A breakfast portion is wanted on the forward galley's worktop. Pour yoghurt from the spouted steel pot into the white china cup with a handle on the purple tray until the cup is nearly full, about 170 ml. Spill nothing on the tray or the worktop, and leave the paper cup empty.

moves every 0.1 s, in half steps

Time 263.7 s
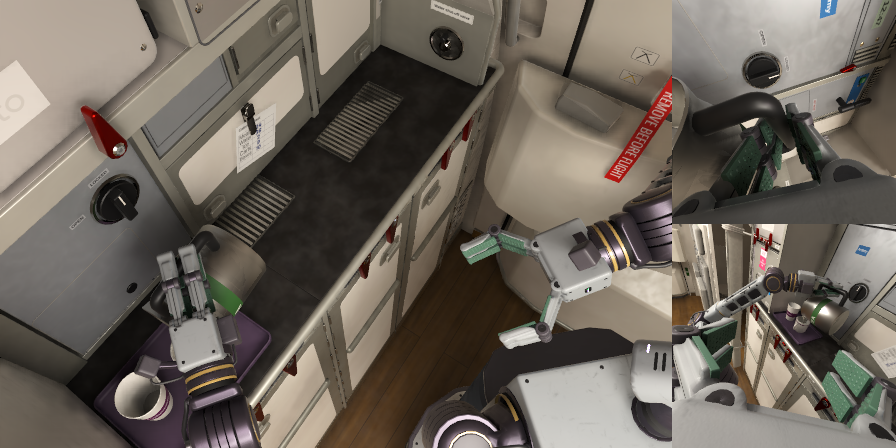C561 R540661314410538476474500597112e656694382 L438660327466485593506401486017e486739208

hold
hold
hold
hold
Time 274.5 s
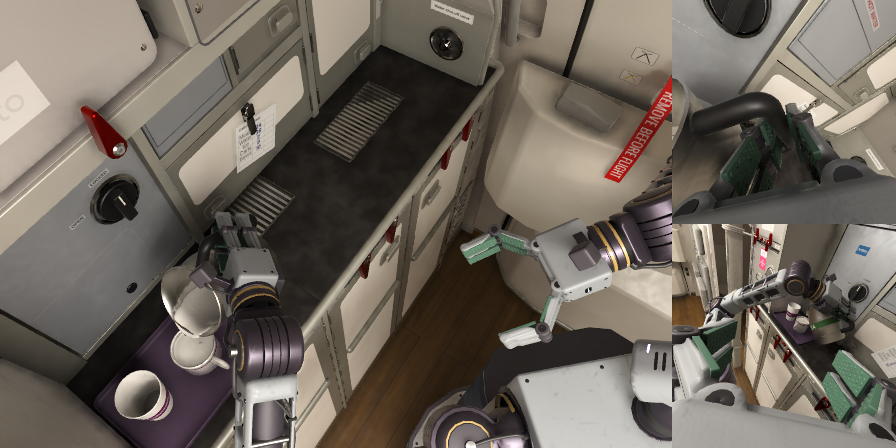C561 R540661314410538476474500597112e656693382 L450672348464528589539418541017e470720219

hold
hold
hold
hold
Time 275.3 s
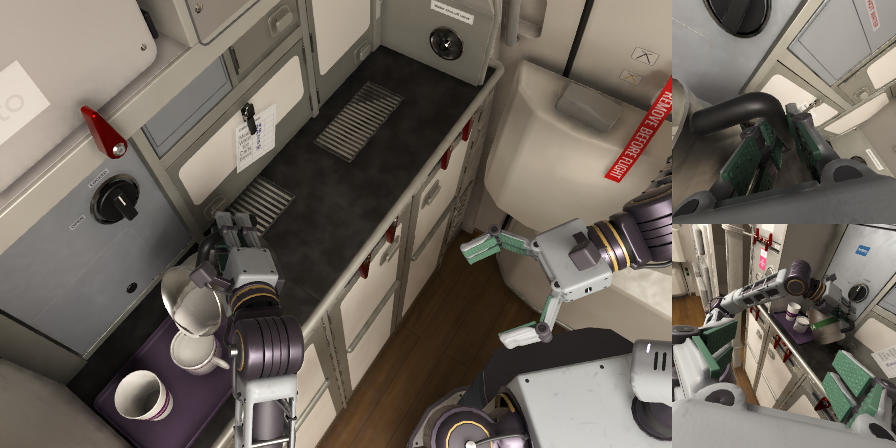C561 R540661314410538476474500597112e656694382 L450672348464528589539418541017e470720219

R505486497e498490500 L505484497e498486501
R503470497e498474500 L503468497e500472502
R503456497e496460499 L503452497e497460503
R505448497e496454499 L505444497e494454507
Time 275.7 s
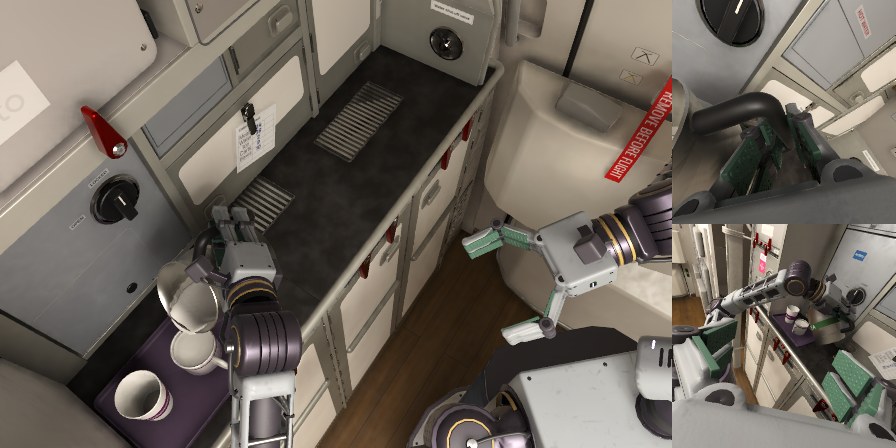C561 R540655314410537476474500597112e656688382 L450667348464528589539418541017e470715220

R505448497e496456499 L505446497e497452505
R505454497e496460499 L505452497e498456501
R505462497e498464500 L503458497e500462502
R503462497e498466501 L503458497e500464502
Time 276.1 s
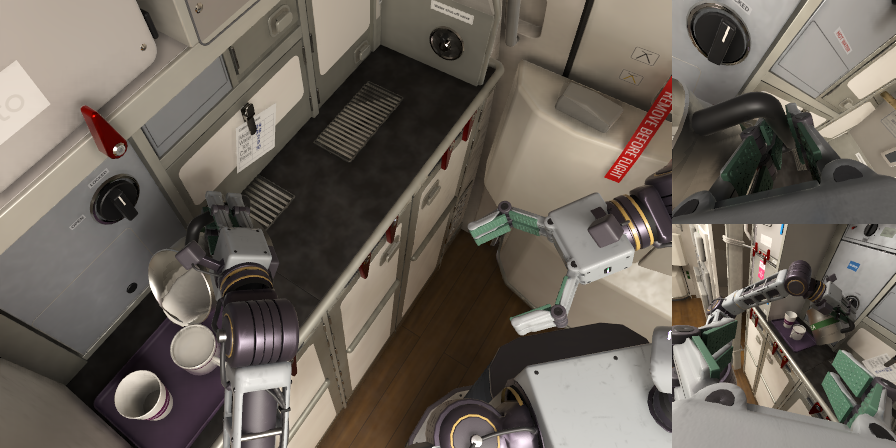C561 R540645314410538476474500597112e656679382 L450657348464528589539418541017e469706220

R503462497e498464501 L503456497e500460502
R505458497e498462501 L505454497e500456500
R505460497e500462502 L505458497e502456499
R505470497e501468502 L505468497e505464495
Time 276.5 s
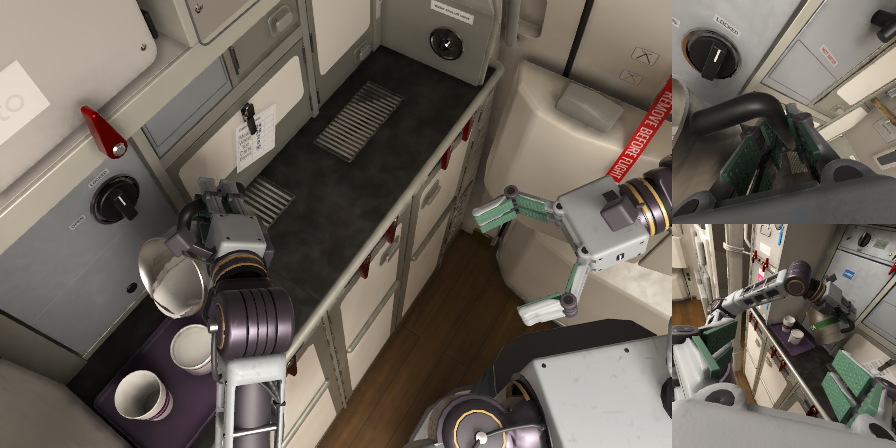C561 R540637314410537476474500597112e656670382 L450649348464528589539418541017e470697220

Le503482495
hold
hold
L503490497
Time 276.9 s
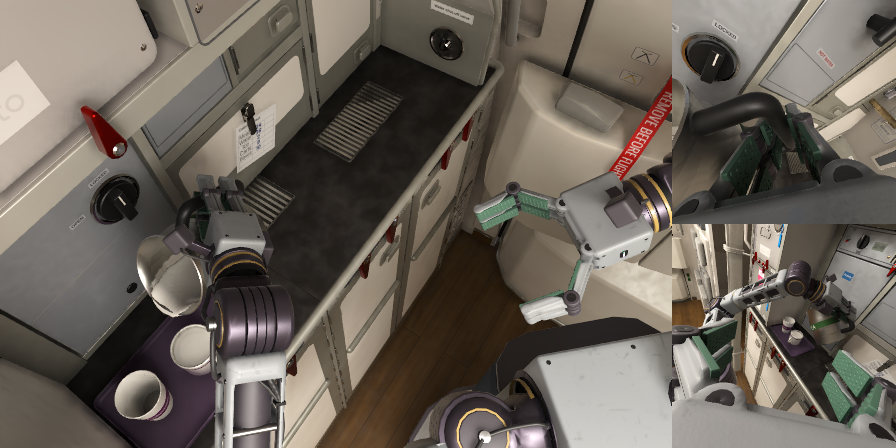C561 R540636314410538476474500597112e656668382 L450648348464528589539418541017e471695219

L505490497
hold
hold
R505496497
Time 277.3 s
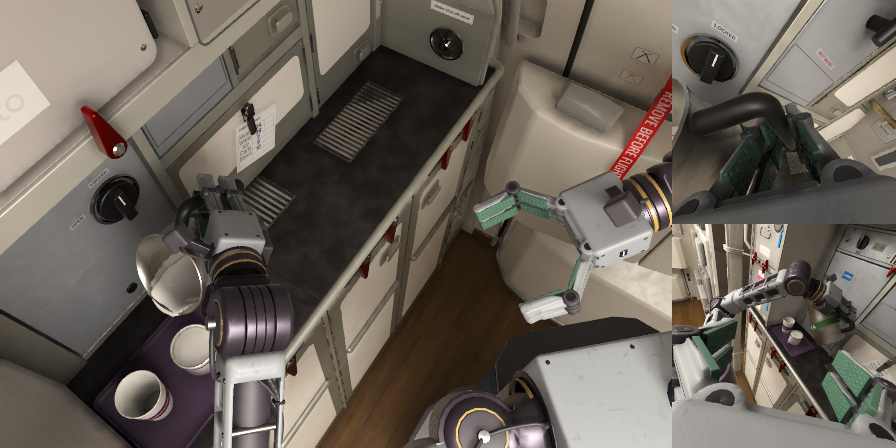C561 R540636314410538476474500597112e656668382 L450647348464528589539418541017e470695219

hold
L503494497e506484491
Le513472481
Le517470482
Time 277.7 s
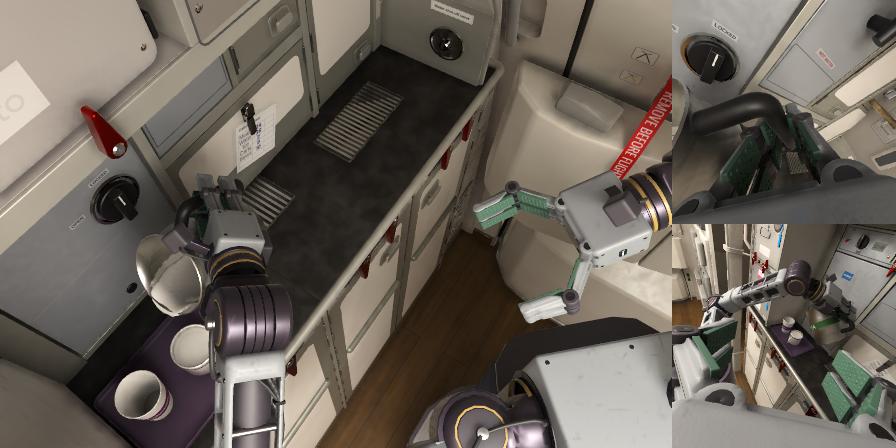C561 R540636314410538476474500597112e656668382 L450648348464528589539418541017e472692217

Le517470482
Le516470483
Le519468482
Le518468486
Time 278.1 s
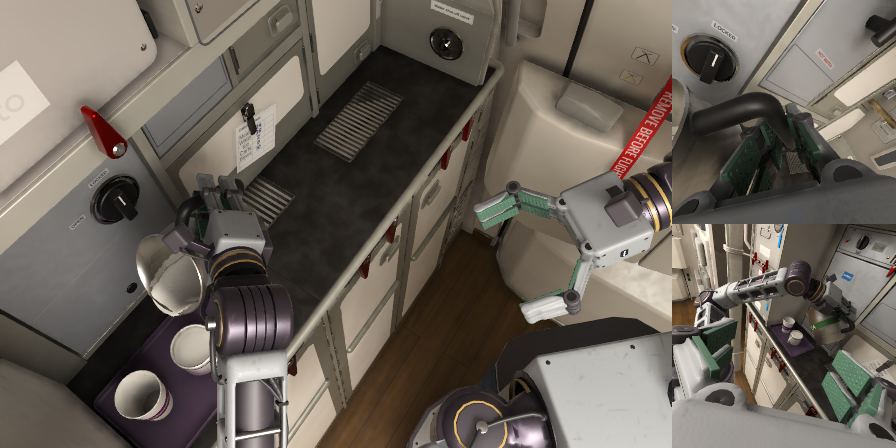C561 R540636314410538476474500597112e656668382 L450647348464527589539418541017e477686213

Le518470486
Le520468486
Le522466485
Le521466489
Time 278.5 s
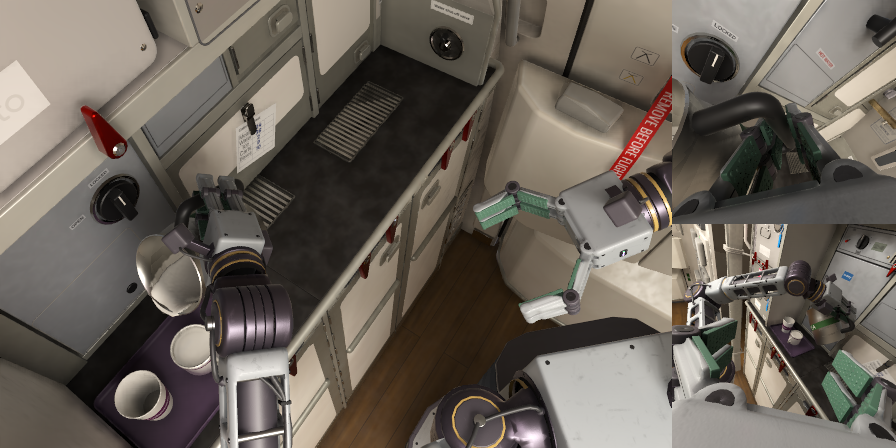C561 R540636314410538476474500597112e656668382 L450647348464527589539418541017e481680209

L508494500497498503500
L514496503495496503500e492490506
L518500511493494504500e486484515
L520506517488492507500e484470521
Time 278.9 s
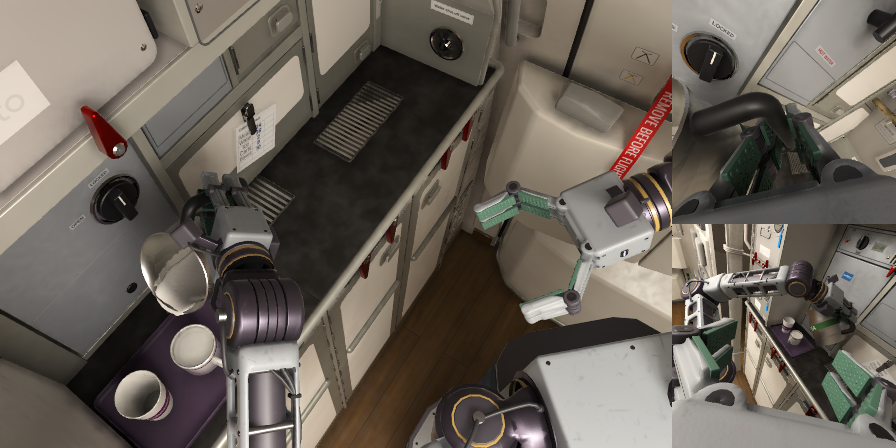C561 R540635314410538476474500597112e656668382 L452648350461529587539419545017e482675209

L521512522483486510500
L521514524481482512500
L518518525477482511500
L515520524477482511500
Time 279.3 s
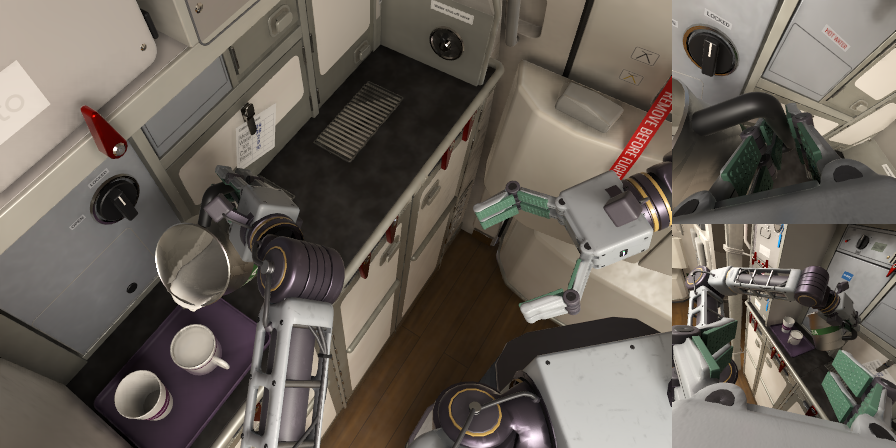C561 R540636314410538476474500597112e656668382 L455652355450537578538428558017e479664217

L511520523477480511500e470448561
L509522523475480508500e456464576
L505522520476480506500e451478583
L504520517480482507500e456488576
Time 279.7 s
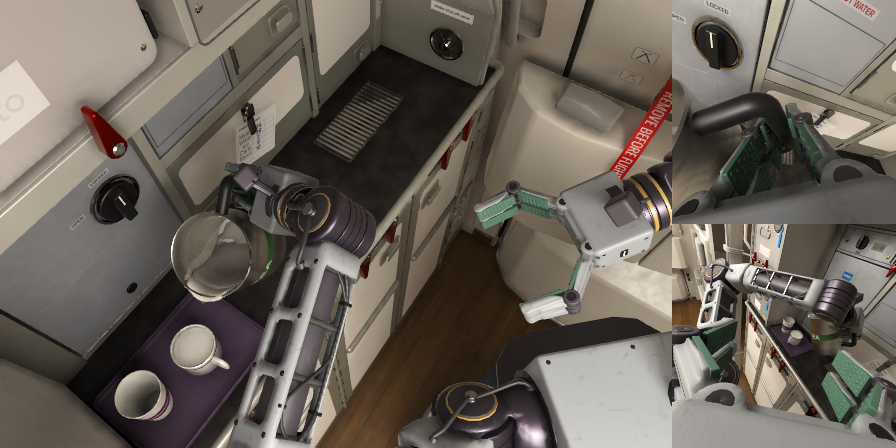C561 R540636314410538476474500597112e656668382 L456658361435547560530444577017e471655232

L503516513480484505500e464490571
L504516509481484503500e478480565
L502516509481484503500e492466556
L502516509481484503500
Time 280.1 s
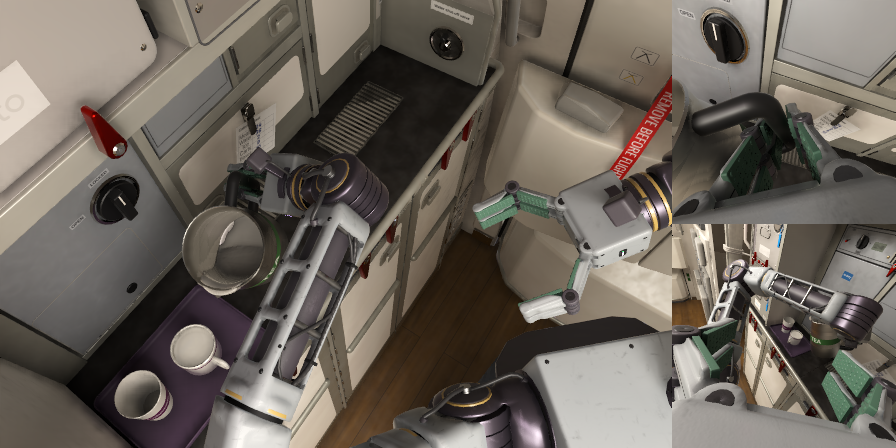C561 R540636314410538476474500597112e656668382 L456664364427553544521456587017e466651245

L502516509481484501500e503460554
L500518508479484501500e501466556
L496522507479482501500e510458558
L496524507477480501500
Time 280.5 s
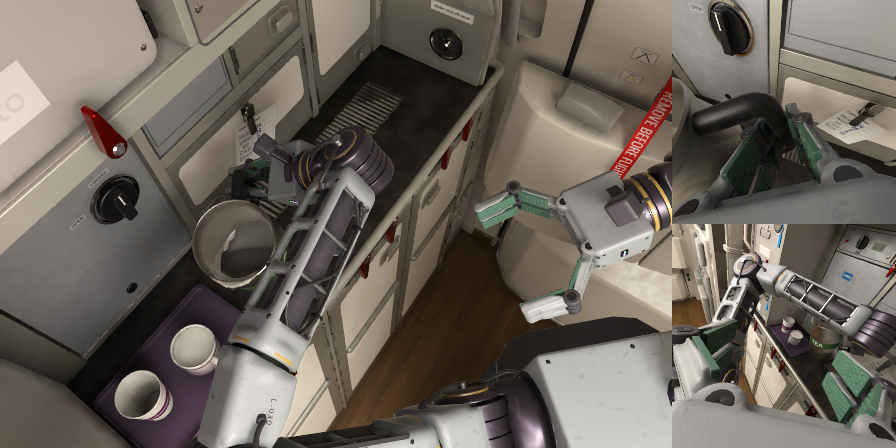C561 R540635314410538476474500597112e656668382 L455669367423557526508468594017e467642257

L496528507475476500500
L497530505474474498500
L495530503476474496500
L494530500476474496500
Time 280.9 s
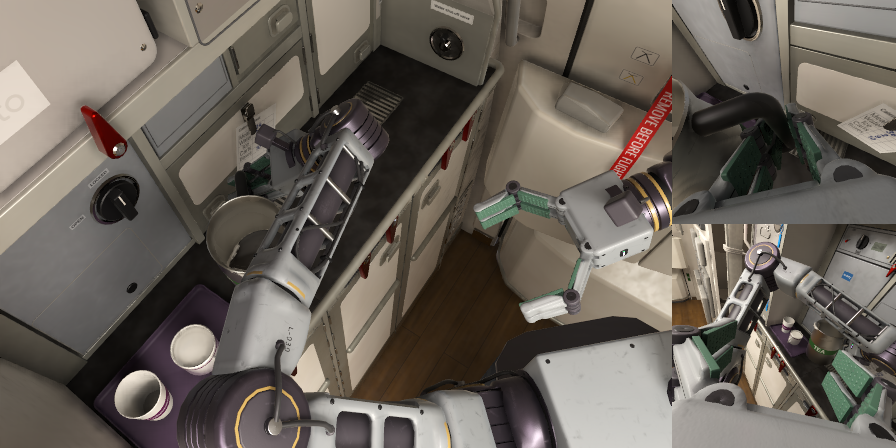C561 R540636314410538476474500597112e656668382 L453677369421562501488484598017e472632271

L492530498479472495500
L495530497483470494500
L495530495485470494500
L494528490488468497500
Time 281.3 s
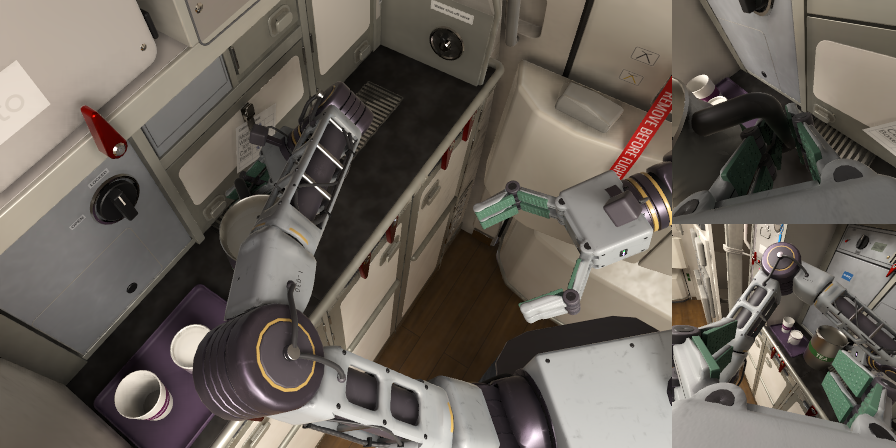C561 R540636314410538476474500597112e656668382 L451685369427563476465496594017e475630285

L497526489492466498500
L499528487494466499500
L499534487496468499500
L503542488497472497500
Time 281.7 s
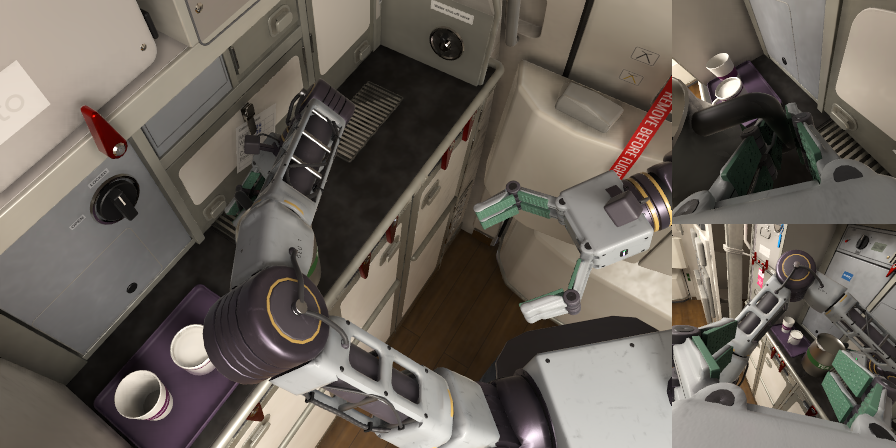C561 R540636314410538476474500597112e656668382 L449693367436563456442498581017e476631295

L508546492497476497500
L510544494497486497500
L511536499
L511524499
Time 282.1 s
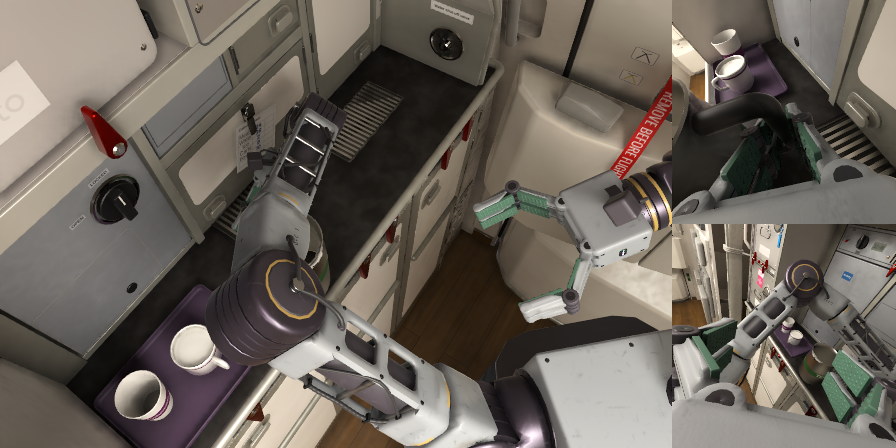C561 R540636314410538476474500597112e656668382 L450704366442563449433498574017e475635300

L507512498
L505504497
hold
hold
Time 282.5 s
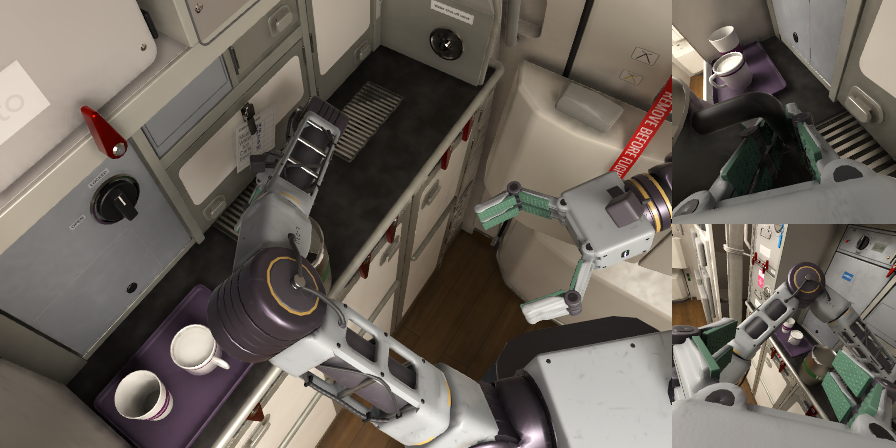C561 R540635314410537476474500597112e656668382 L450706367442563449433498574017e475635301

hold
L503506495502498499515
hold
hold
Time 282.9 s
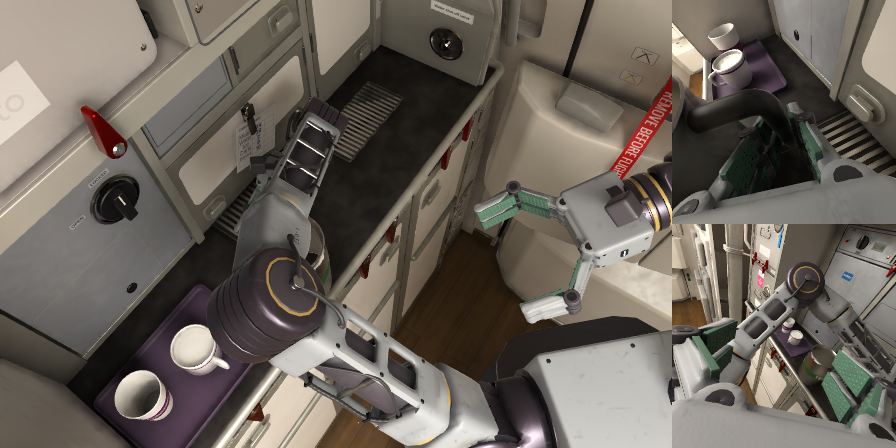C561 R540636314410537476474500597112e656668382 L451707366442564449433498574028e475635301

L502498499
hold
L508492502
L513486505
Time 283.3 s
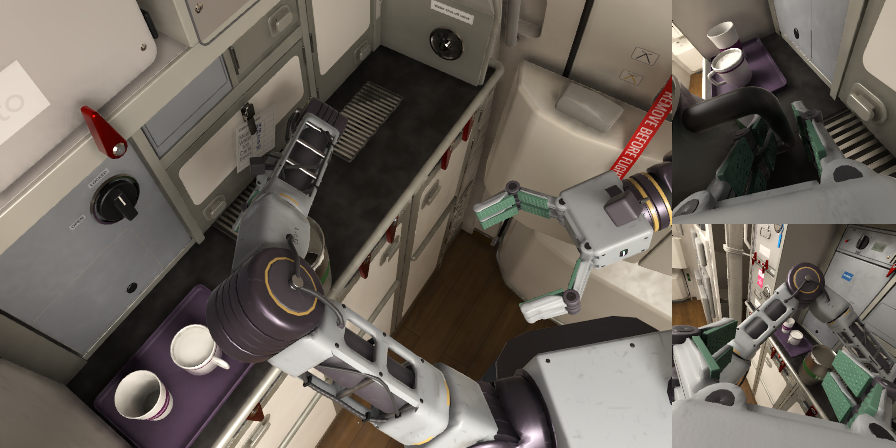C561 R540636314410538476474500597112e656668382 L451707367443564449433498574033e475635301

L521476514
L528468519
L531462524
L533458527
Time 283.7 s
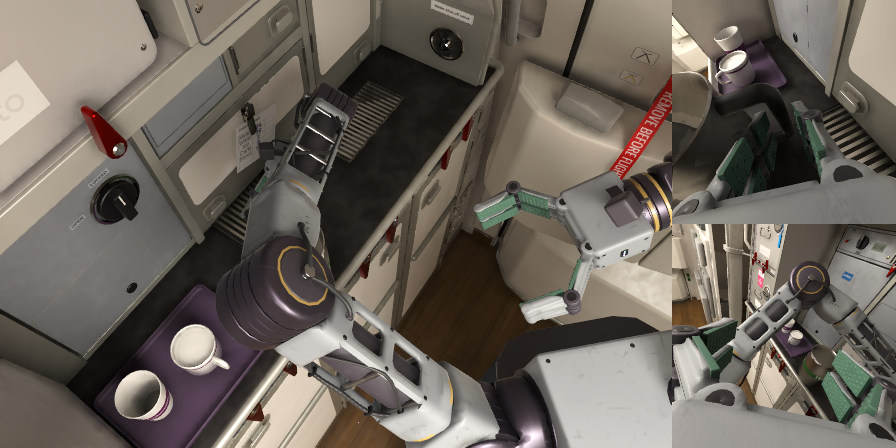C561 R540635314410537476474500597112e656668382 L456701371443564449433499574033e478633305

L530454530500508500500
L526454529500518500531
L520454528500522500500
L516452529502524500540
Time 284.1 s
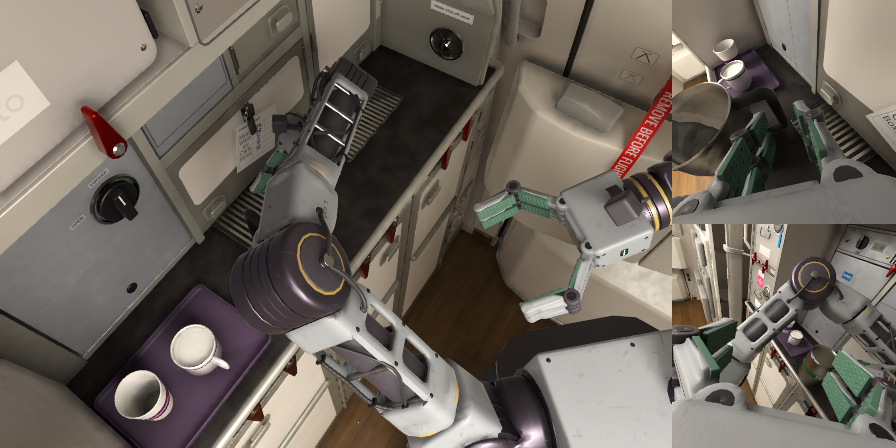C561 R540635314410537476474500597112e656668382 L461692378438564455441499581042e483630307

L513448532502522500540e511494507
L511448532500518500540e511496513
L508460525500510500532
L506472516500504502500
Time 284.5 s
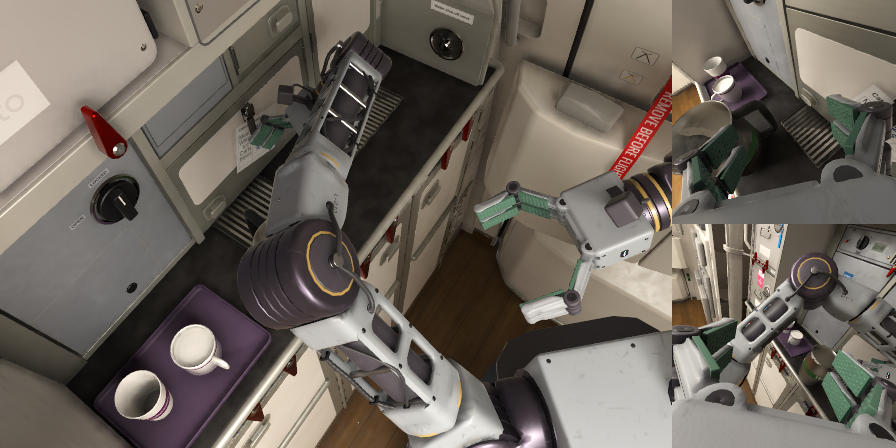C561 R540635314410537476474500597112e656668382 L463682385432564464452498588112e485628307

L504484507
hold
hold
hold
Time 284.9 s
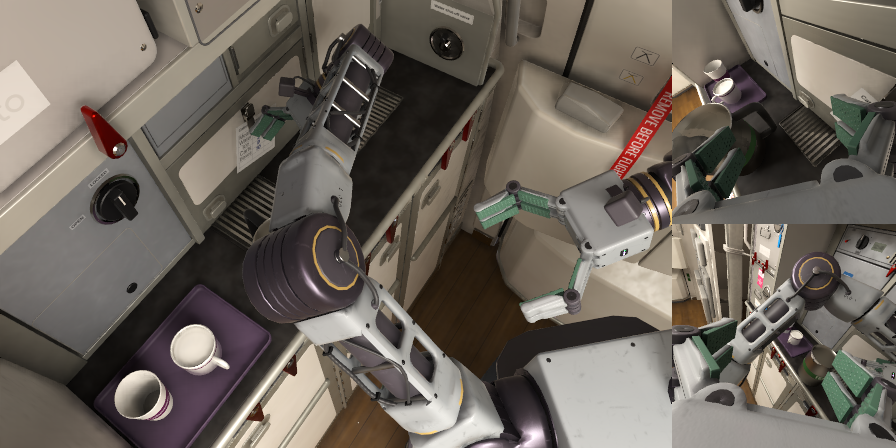C561 R540636314410537476474500597112e656668382 L463680386432564464452498588112e486628308

hold
hold
hold
hold
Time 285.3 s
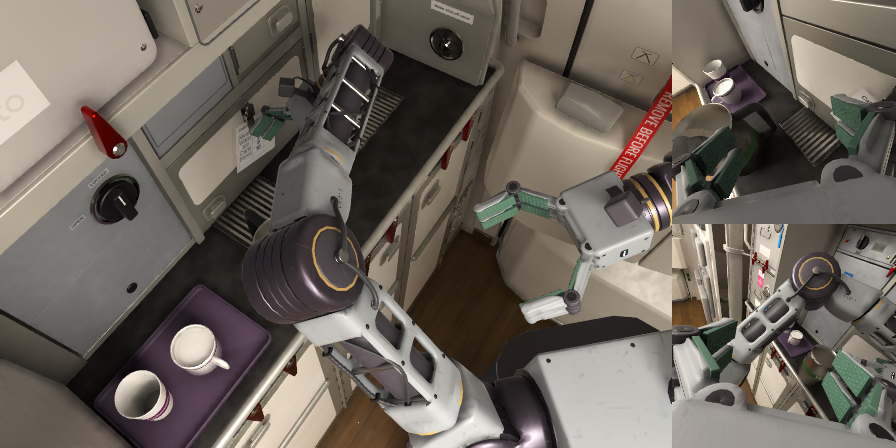C561 R540635314410537476474500597112e656668382 L463680386432564464452498588112e486628308

L503496497
hold
hold
hold
